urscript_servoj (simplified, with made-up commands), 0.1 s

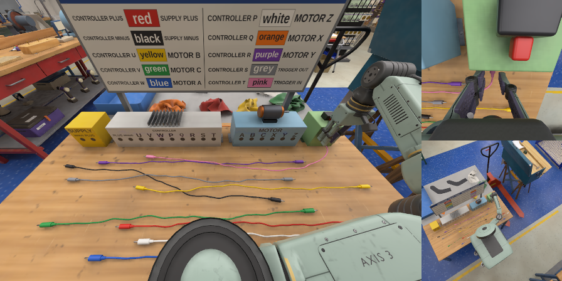R joints 86 103 -82 70 100 -100 -15, 625 -465 80, 3 0 -100, 3 -100 0, 28. Torso joints 587. Base. Head 0 46. Camera 237 0 477, 69 0 -72, 0 -100 0
servoj([1.4993, 1.7905, -1.4317, 1.2264, 1.7390, -1.7482, -0.2666])
rq_move(196)
set_torso([0.587])
set_base([0.000, 0.000, 0.0000])
set_head([0.0016, 0.8066])

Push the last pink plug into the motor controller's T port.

servoj([1.5617, 1.8119, -1.3764, 1.3444, 1.7734, -1.7840, -0.2493])
set_base([0.000, 0.000, 0.0002])
set_head([0.0045, 0.8055])
